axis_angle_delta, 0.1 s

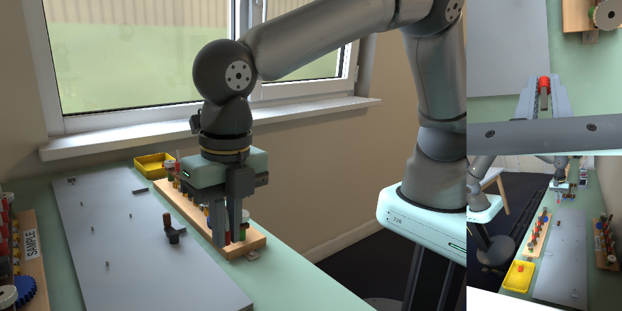R 657 1 887, 0 0 -100, -100 -1 0, 13. Camera 863 333 1143, -52 -79 -33, -84 55 0

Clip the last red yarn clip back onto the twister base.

position: -1.8 -4.0 1.7; rotation: -0.41 0.83 0.38 0.1; gripper: 0.0
